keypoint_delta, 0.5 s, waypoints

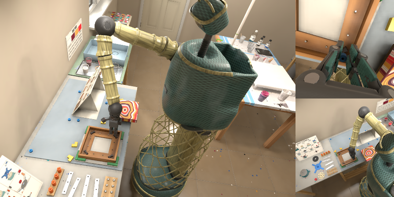R -48 1176 880, 0 100 1, 8 -1 100, 18. Base. Camera 2067, 11 68 72, 99 -16 0

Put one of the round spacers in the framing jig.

R495512395500500516498501479 B500500500
